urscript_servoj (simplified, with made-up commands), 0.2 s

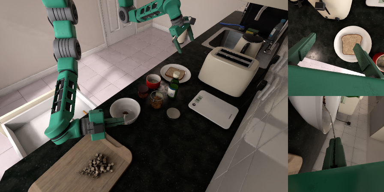R joints 40 -28 56 49 120 -120 -4, 423 -280 253, 50 85 -16, -38 38 84, 2. L joints -6 -53 53 118 122 116 135, 356 277 352, 41 28 -87, -5 -94 -33, 104. Torso joints 535. Base. Camera 706 -498 784, -44 52 -73, 75 67 2
right: servoj([0.6916, -0.4910, 0.9822, 0.8619, 2.0902, -2.0909, -0.0775])
right: rq_move(251)
left: servoj([-0.1051, -0.9219, 0.9218, 2.0617, 2.1377, 2.0176, 2.3578])
left: rq_move(1)
set_torso([0.535])
set_base([0.000, 0.000, 0.0000])

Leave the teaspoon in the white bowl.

right: servoj([0.6883, -0.5738, 0.9948, 0.9737, 2.0420, -2.0435, -0.2330])
right: rq_move(255)
set_base([0.000, 0.000, 0.0001])
